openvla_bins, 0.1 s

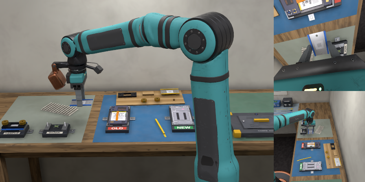R -219 36 1447, 3 92 40, -1 40 -92, 53. Camera 696, -2 -92 -40

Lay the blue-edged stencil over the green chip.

115 137 119 129 128 128 112
